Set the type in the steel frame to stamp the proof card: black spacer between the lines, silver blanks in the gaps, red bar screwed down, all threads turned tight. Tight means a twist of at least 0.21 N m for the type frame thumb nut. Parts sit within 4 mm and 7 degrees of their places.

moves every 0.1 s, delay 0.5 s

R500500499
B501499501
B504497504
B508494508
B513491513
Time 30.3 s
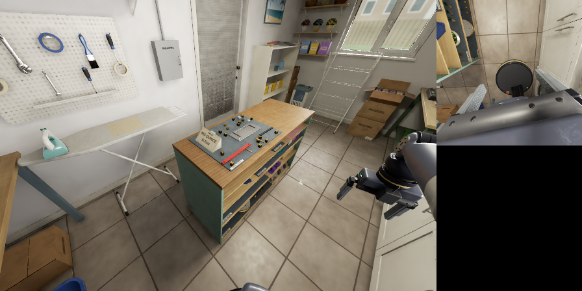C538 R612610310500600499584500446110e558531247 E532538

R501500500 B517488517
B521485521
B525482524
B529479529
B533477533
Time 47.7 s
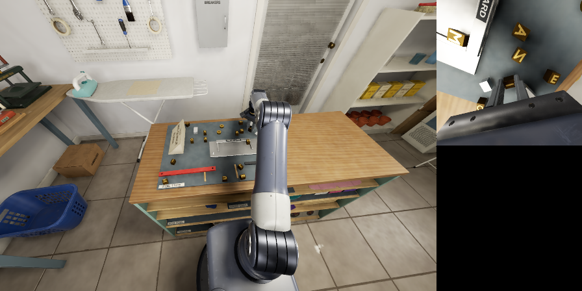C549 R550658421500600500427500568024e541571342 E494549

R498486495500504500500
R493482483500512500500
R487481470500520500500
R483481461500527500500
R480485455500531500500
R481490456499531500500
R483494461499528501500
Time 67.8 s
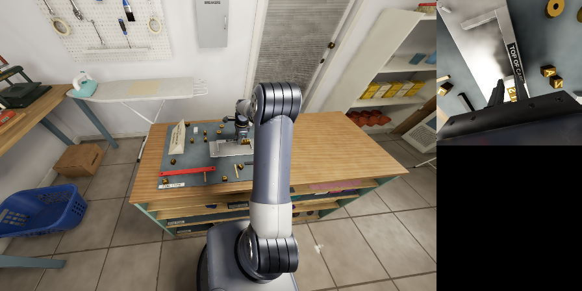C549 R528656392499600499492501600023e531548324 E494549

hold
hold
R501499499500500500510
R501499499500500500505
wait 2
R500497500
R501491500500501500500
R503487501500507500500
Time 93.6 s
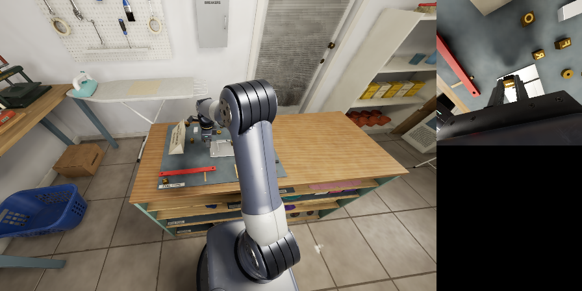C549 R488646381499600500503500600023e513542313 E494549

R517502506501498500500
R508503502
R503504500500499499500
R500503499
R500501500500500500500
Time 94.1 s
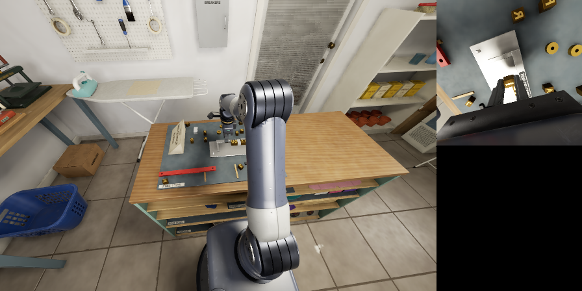C549 R511647390500600499493501600023e523544318 E494549

hold
hold
hold
R501503499
R501508499500501501500
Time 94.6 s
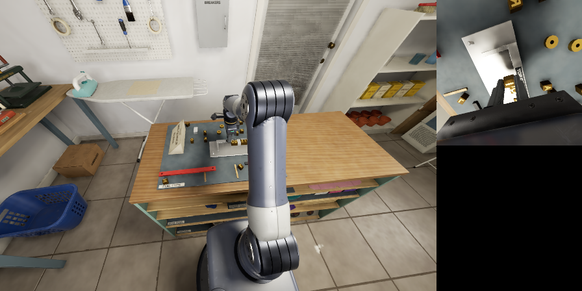C549 R514649391500600499491501600023e524545320 E494549

R502512500
R502512500
R501510501
R501506501
R501503501
R501501500
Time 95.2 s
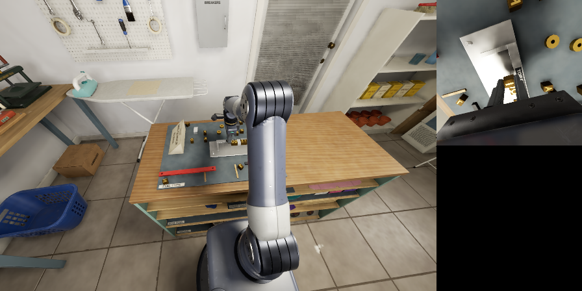C549 R514651391500600499492501600023e524546321 E494549

hold
hold
R501500500501500500510
R501500500501500500505
R500498499
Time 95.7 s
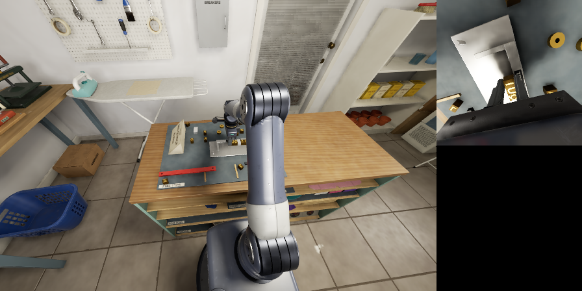C549 R515656392499600499492501600023e524548324 E494549

R500493499
R501488500500502500500
R507485507500513500500
R513486514500525500500
R517490521499536500500
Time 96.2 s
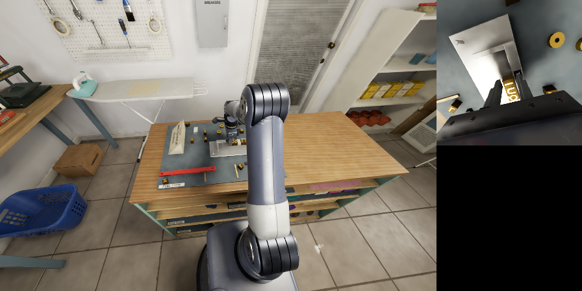C549 R515656392499600500492500600033e524548324 E494549

R520495525499544500503
R521497527500547500500
R522498527500546500500
R521500527500546500500
R521502526500546500500
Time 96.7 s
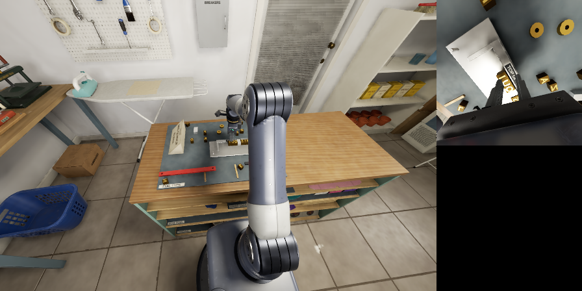C549 R518650396500600500518500598028e526548323 E494549

R519503523500541499500
R517504521501537499500
R512504515501527500500
R508503509500517500500
R504504503500508500500
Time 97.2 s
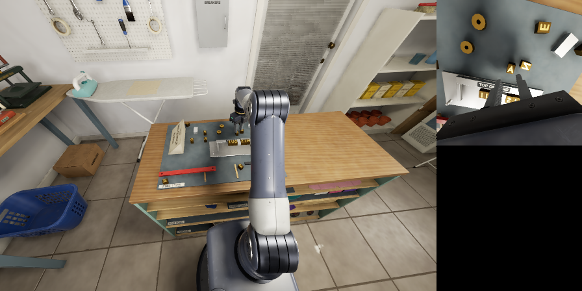C549 R530649411499600499587501550031e531557333 E494549

R501505500
R500503499
hold
hold
hold
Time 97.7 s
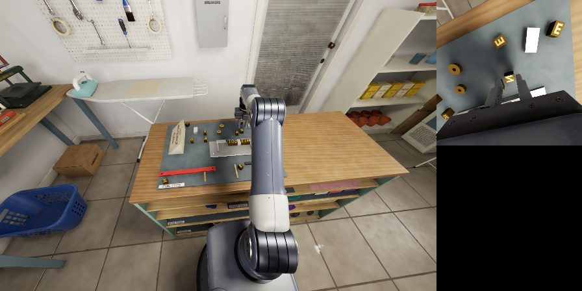C549 R537652420500600499600500500031e534566340 E494549

hold
hold
R499499498
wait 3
R500505500
R500510500
R500512499
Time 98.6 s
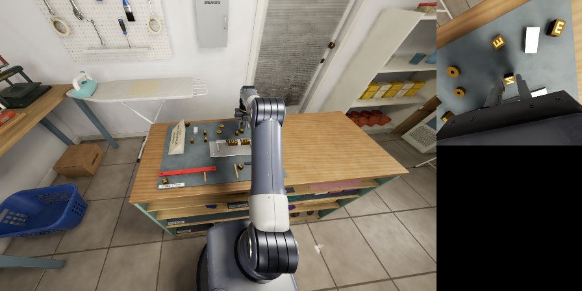C549 R536653420500600499600500499031e534567340 E494549

R501510499
R501506499
hold
hold
R500498499500500500480
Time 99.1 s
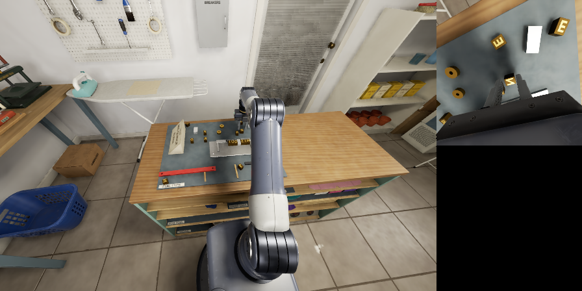C549 R536655420500600499600500499031e534568341 E494549

hold
hold
hold
hold
hold
